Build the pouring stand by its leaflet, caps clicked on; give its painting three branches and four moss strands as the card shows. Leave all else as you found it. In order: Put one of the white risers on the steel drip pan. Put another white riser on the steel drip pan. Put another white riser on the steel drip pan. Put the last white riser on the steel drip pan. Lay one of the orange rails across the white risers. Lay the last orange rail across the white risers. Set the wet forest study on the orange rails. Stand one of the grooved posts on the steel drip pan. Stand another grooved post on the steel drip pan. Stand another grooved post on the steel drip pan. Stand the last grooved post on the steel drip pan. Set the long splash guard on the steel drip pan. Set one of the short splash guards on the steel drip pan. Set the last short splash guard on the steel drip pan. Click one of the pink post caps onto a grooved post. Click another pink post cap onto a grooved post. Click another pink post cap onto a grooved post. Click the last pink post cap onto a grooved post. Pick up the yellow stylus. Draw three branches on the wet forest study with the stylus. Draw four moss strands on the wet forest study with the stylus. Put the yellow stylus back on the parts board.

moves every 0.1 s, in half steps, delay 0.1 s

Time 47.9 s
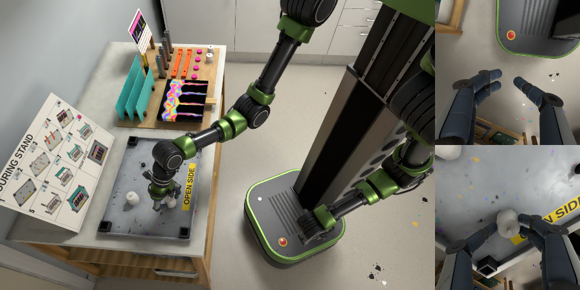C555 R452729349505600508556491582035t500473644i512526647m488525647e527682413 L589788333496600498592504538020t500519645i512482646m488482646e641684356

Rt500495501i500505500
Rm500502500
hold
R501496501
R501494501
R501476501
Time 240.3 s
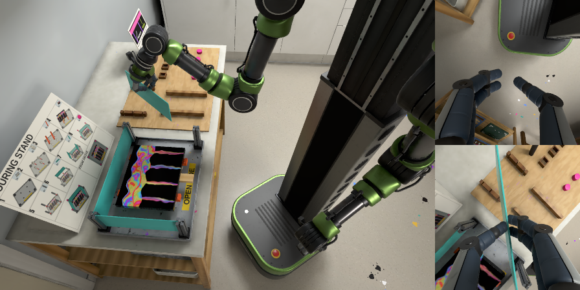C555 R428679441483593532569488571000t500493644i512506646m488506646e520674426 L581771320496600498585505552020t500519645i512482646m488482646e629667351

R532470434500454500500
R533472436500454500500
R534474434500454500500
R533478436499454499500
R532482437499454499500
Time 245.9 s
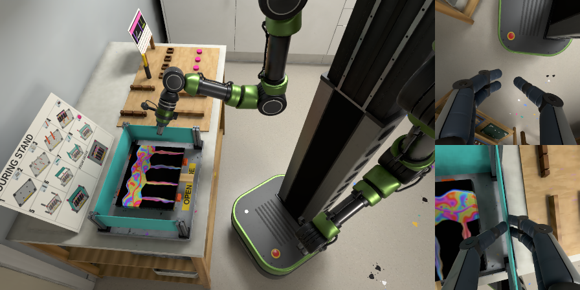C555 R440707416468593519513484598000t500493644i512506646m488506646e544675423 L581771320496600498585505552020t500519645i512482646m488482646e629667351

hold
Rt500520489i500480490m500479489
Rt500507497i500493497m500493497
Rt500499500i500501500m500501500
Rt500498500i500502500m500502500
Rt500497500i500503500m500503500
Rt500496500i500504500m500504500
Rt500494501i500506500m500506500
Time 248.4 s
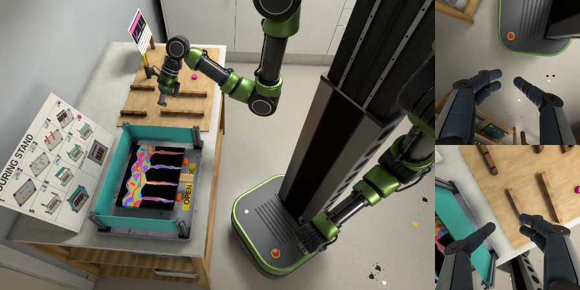C555 R447696446484596521547488588040t500471645i512528647m488528647e538676423 L581771320496600498585505552020t500519645i512482646m488482646e629667351

R529524627491546492500
R530526629491546492500
R529526630490546494500
R529526630491546495500
R527526629490546496500
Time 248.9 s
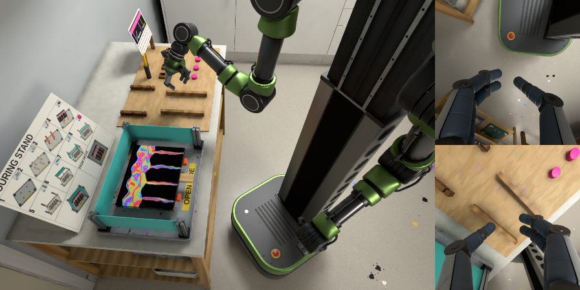C555 R453701474497599516573491568040t500471645i512528647m488528647e532675427 L581771320496600498585505552020t500519645i512482646m488482646e629667351

R527528629490546496500
R530530629490546496500
R530536629489544498500
R530540626490544499500
R526548612492540500500
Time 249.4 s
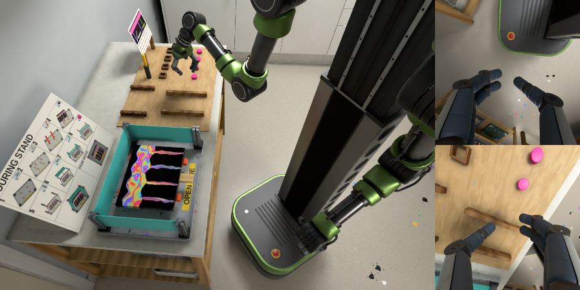C555 R460708502504600507592494539040t500471645i512528647m488528647e525673439 L581770320496600498585505552020t500519645i512482646m488482646e629667351

R524554594494534500500
R515552559497522500500
R509544529
R502530507
R500516500
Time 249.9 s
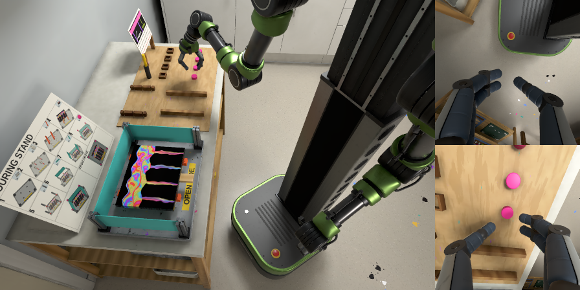C555 R464719520504600500598496518040t500471645i512528647m488528647e522671449 L581770320496600497585505552020t500519645i512482646m488482646e629667351

R500506497500500500500
R501502499
hold
hold
hold
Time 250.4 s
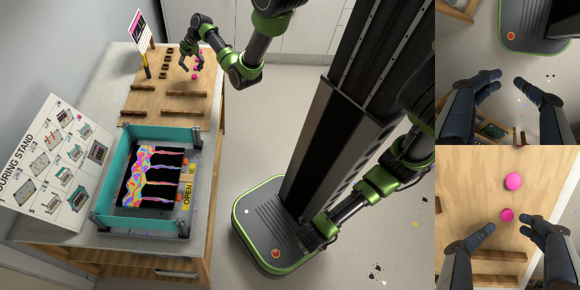C555 R464721521505600500598495518040t500471645i512528647m488528647e522671449 L581770320496600498585505552020t500519645i512482646m488482646e629667351

hold
hold
R500498497
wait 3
R501510499
R500524497
R500540497
R500546497
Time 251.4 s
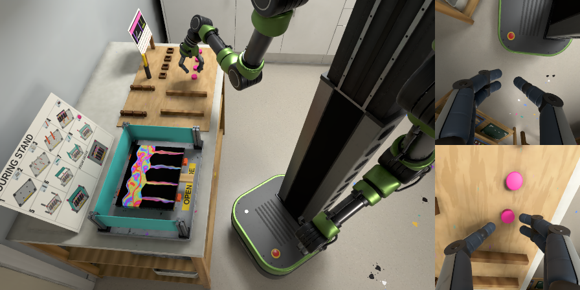C555 R463725520505600500598495518040t500471645i512528647m488528647e522671449 L581770320496600498585505552020t500519645i512482646m488482646e629667351

R501542499
R501532499t500504500i500496500m500496500
R501520499i500495500m500495500
R501512499t500504500
R501504499t500504500i500495500m500495500
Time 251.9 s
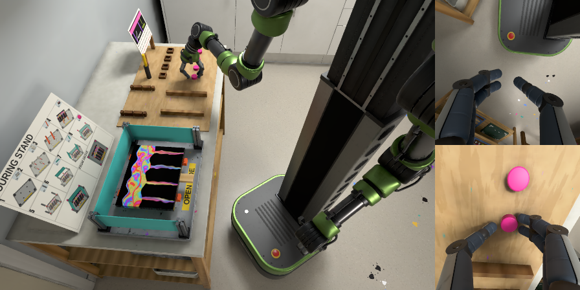C555 R463732520505600500598495518032t500474645i512524647m488524647e522671449 L581770320496600498585505552020t500519645i512482646m488482646e629667351

Rt500504500i500495500m500495500
Rt500504500i500495500m500495500
Rt500504500i500495500m500495500
Rt500501500i500495500m500495500
R501494499t500506498i500495498m500495498
R501476496t500519492i500486494m500486494
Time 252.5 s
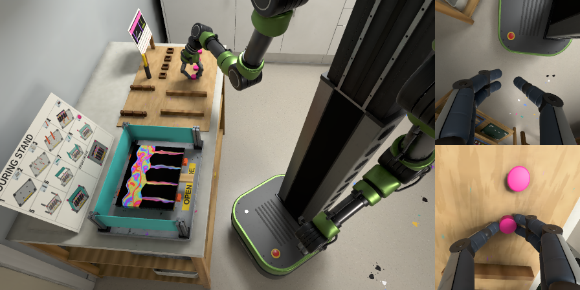C555 R463732520504600501598495518023t500478645i512519647m488519647e522671449 L581770320496600498585505552020t500519645i512482646m488482646e629667351

R498454490t500531484i500477489m500477489
R491428474500496500500t500532483i500476489m500476489
R486412453500494500500i500475489m500475489
R476410425500490500500
R469418403500490500500t500529485
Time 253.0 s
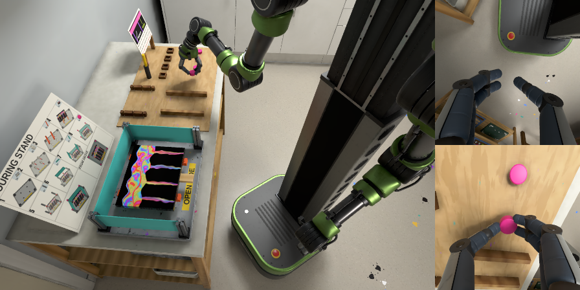C555 R462722517504600501598496520019t500481643i512517646m488517646e522671447 L581770320496600497585505552020t500519645i512482646m488482646e629667351

R462434386500488500500
R460448379500486500500
R459460375499484499500
R458470372497486500500
R458476369497486500500
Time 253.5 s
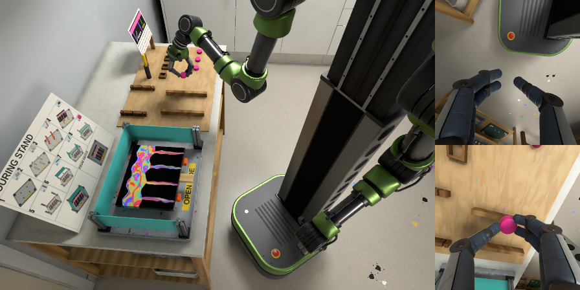C555 R454707493504600502596495529019t500481643i512517646m488517646e525674436 L581771320496600498585505552020t500519645i512482646m488482646e629667351

R458480369499486501500
R458482369499484501500
R457482371499484501500
R457482371497484500500
R457482371499486499500
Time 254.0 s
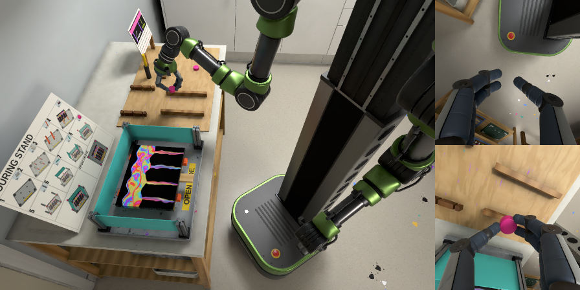C555 R444703462504600503591495541019t500481643i512517646m488517646e528675428 L581771320496600498585505552020t500519645i512482646m488482646e629667351

R457482371499486499500
R456482369499486501500
R456480369499484501500
R457480371499484501500
R457482371499484501500
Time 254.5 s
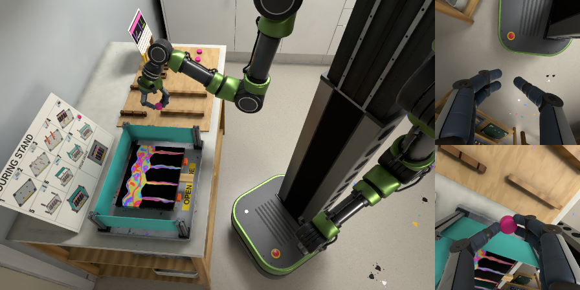C555 R435699436504600503587495550019t500481643i512517646m488517646e526675426 L581771320496600498585505552020t500519645i512482646m488482646e629667351

R458482369497486500500
R458482369497486500500
R457480371499486501500
R457482371499484501500
R457482371500484500500
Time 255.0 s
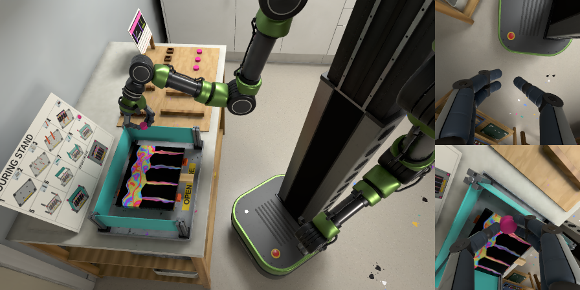C555 R425695407504600503580495559019t500481643i512517646m488517646e516673422 L581771320496600498585505552020t500519645i512482646m488482646e629667351

R460482371500484500500
R458480372499486501500
R458480372497486500500t500529486i500474488m500475488
R458480372497486500500
R460480371499484501500
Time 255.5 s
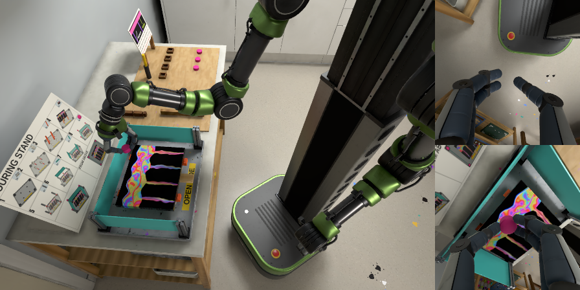C555 R415692379504600504573494568019t500481643i512517646m488517646e502668412 L581771320496600498585504552020t500519645i512482646m488482646e629667351

R458482369499484501500
R458484369499484501500
R457486371499486501500
R458490372499486501500
R459494375499486501500
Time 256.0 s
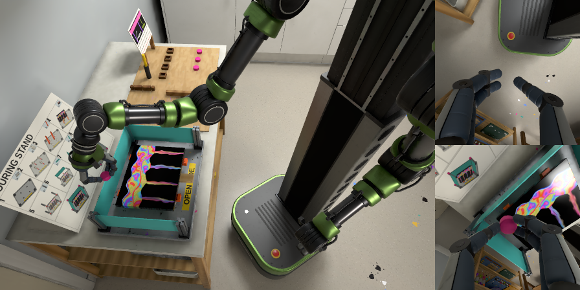C555 R406689350504600504565494576019t500481643i512517646m488517646e488658398 L581771320496600498585504552020t500519645i512482646m488482646e629667351

R464506387499486501500
R469516405499488501500
R481528440499492501500
R490532469
R497532492
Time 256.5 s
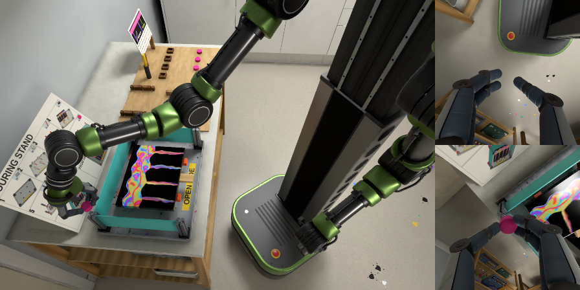C555 R398691326504600505557494582019t500481643i512517646m488517646e478644384 L581771320496600498585504552020t500519645i512482646m488482646e629667351

R500524500
R503516503
R503508503
hold
R501500501
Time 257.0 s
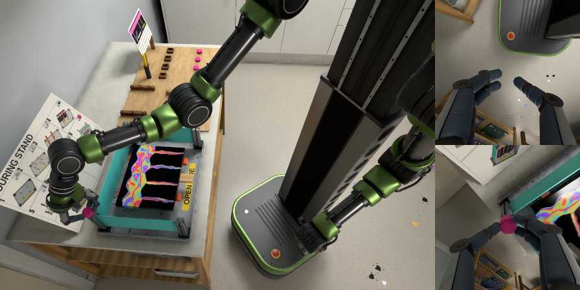C555 R398696325503600504557495582019t500481643i512517646m488517646e478644385 L581771320496600498585505552020t500519645i512482646m488482646e629667351

hold
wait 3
R502498504
hold
Rt500528487i500474487m500474488
hold
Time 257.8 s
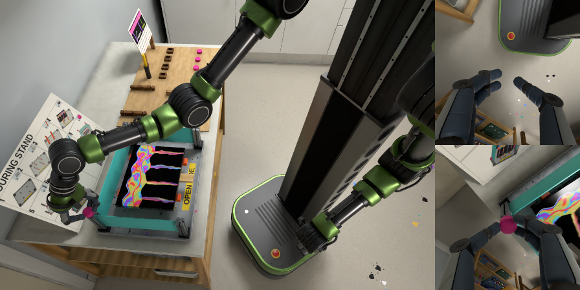C555 R397696326503600504557495582019t500481643i512517646m488517646e478644385 L581771320496600498585505552020t500519645i512482646m488482646e629667351

hold
R503500503501500499500
R503502503504500498500
R503506503
R503510503
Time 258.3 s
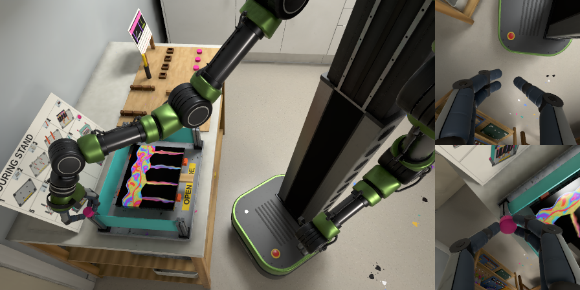C555 R398696326504600505557494582019t500481644i512517646m488517646e478644385 L581771320496600498585505552020t500519645i512482646m488482646e629667351

R503514503
R501514501
R501516501
R501518501
R501522501
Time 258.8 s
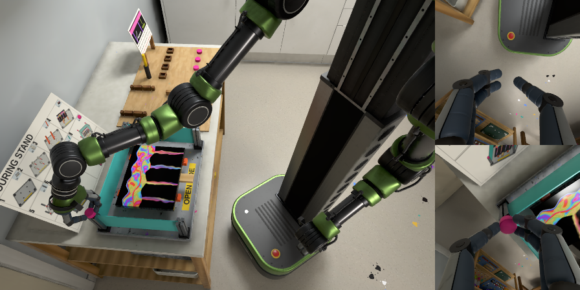C555 R398700326504600506557493582019t500481644i512517646m488517646e478644384 L581771320496600498585505552020t500519645i512482646m488482646e629667351

R501522501
R503528503
R503534503
R503534503
R504530504t500530484i500476490m500476489
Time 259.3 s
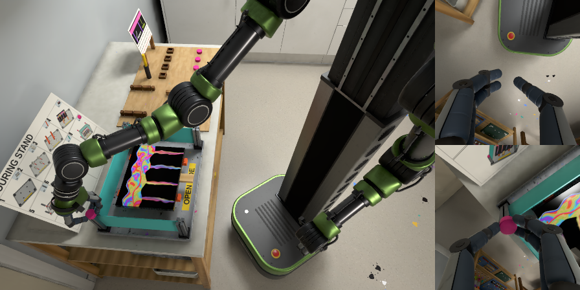C555 R397702326503600506557494582019t500481644i512516645m488517645e477643384 L581771320496600498585505552020t500519645i512482646m488482646e629667351

R504518504
R504506504
R503494503
R504484504
R504484504
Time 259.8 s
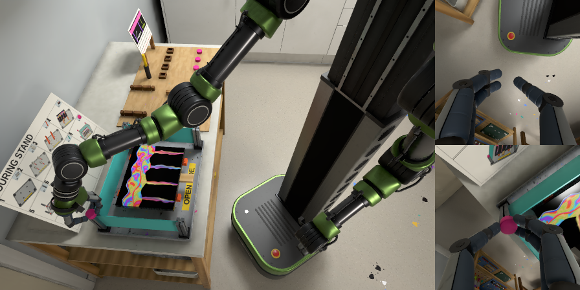C555 R397701326504600506557493582019t500482643i512517645m488518646e478643384 L581771320496600498585505552020t500519645i512482646m488482646e629667351

hold
hold
hold
hold
R500496500
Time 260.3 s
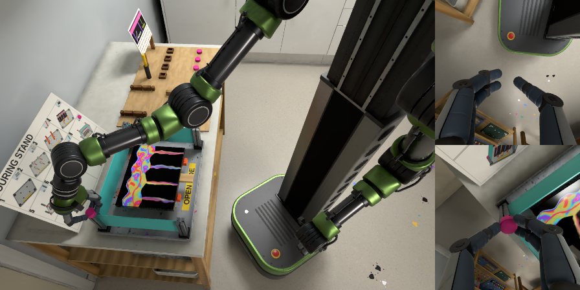C555 R398700326504600506557493582019t500482643i512518646m488518646e478644385 L581771320496600498585505552020t500519645i512482646m488482646e629667351

hold
R501502501
R503508500t500522490i500480492m500481492
R503508500t500508497i500493498m500493498
Rt500499500i500501500m500501500
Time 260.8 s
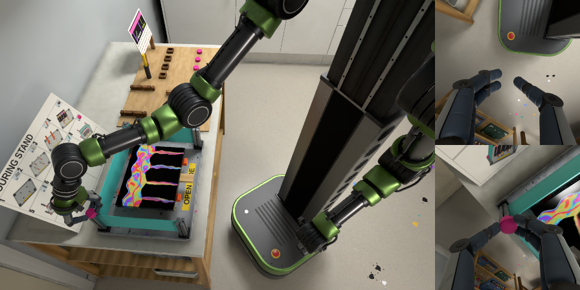C555 R398701326504600506557493582019t500481643i512518646m488518646e478644385 L581771320496600498585505552020t500519645i512482646m488482646e629667351

Rt500498500i500502500m500502500
Rt500497500i500503500m500503500
Rt500497500i500504500m500504500
Rt500493501i500508500m500508500
Rt500493501
Rt500495501m500504500
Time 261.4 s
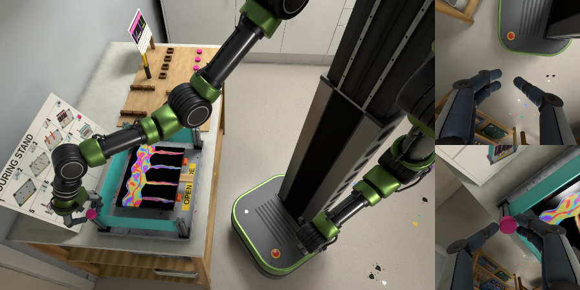C555 R398701326504600506557493582030t500476644i512523646m488523646e478644384 L581771320496600498585504552020t500519645i512482646m488482646e629667351

Rt500498501
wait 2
R503494503
R503476505
R505456512
R512440538500502500500
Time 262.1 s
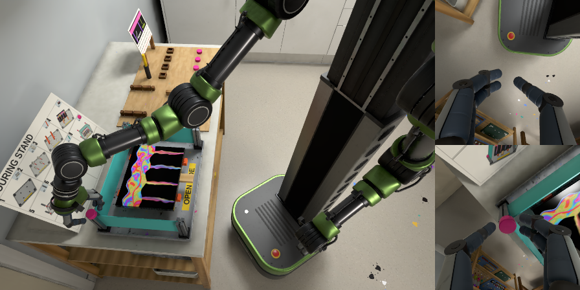C555 R398699326504600506557493582039t500471645i512528646m488528646e478644385 L581771320496600498585504552020t500519645i512482646m488482646e629667351

R524438569500506500500
R534452603500508500500
R540470621500508500500
R543488632501508499500
R545498633500510497500
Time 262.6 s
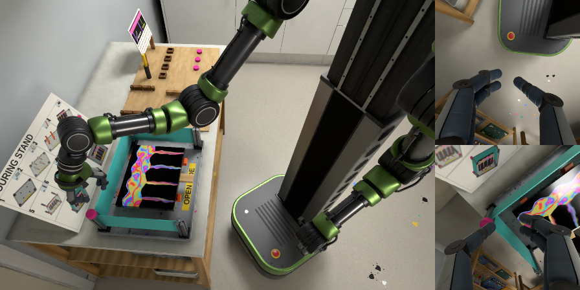C555 R403689344503600505560494580039t500471645i512528646m488528646e487656397 L581771320496600498585505552020t500519645i512482646m488482646e629667351

R545506633500510497500
R543510632501510499500
R543514632501510499500
R544516631501508499500
R546516632500508500500
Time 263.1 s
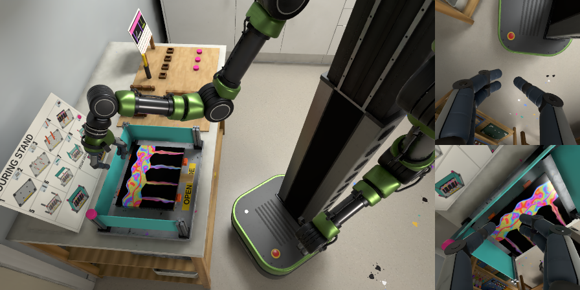C555 R412690370504600505565494575039t500471645i512528646m488528646e496665408 L581771320496600498585505552020t500519645i512482646m488482646e629667351

R546516632500508500500
R544514631500510500500
R543514629501510499500
R543514629501510499500
R544514631501510499500
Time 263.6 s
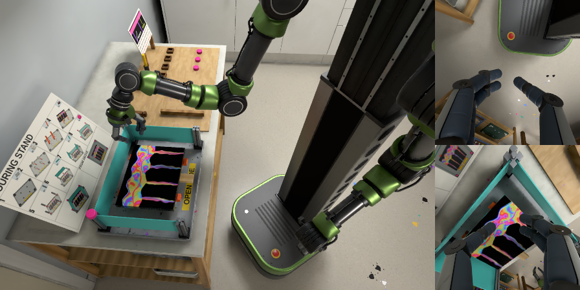C555 R422694402504600504571494570039t500471645i512528646m488528646e512672421 L581771320496600498585505552020t500519645i512482646m488482646e629667351

R544514631501510501500
R544516631501510501500
R544516631500508500500
R544514631501508499500
R544514631501508499500
